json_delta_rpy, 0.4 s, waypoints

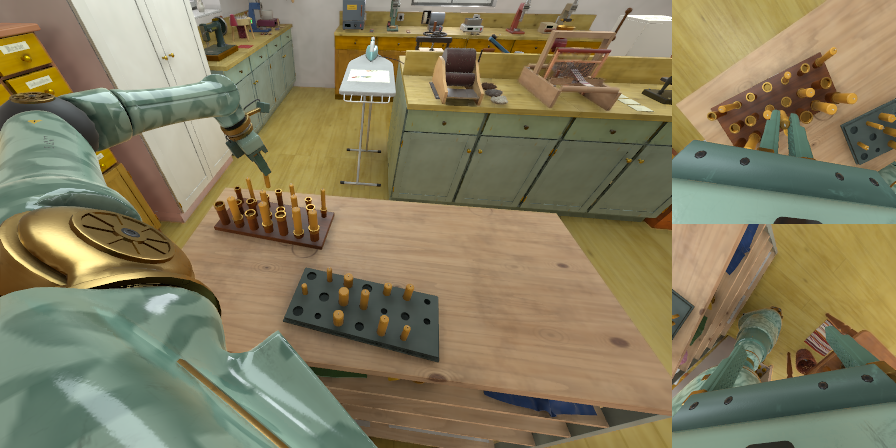R 329 -336 368, 0 1 -100, 0 -100 -1, 110. L 395 644 214, 30 -4 -95, -13 -99 0, 12. Base. Camera 95 58 612, 50 51 -70, 71 -70 0

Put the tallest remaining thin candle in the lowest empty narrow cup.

{"right": {"position": {"x": 0.1, "y": 0.0, "z": 0.0}}, "left": {"position": {"x": 11.9, "y": 35.0, "z": 0.7}, "rotation": {"roll": -0.2, "pitch": -0.5, "yaw": 17.7}, "grip": 0.00}, "base": {"forward": 0.0, "left": 0.2, "turn_left": 0.0}}
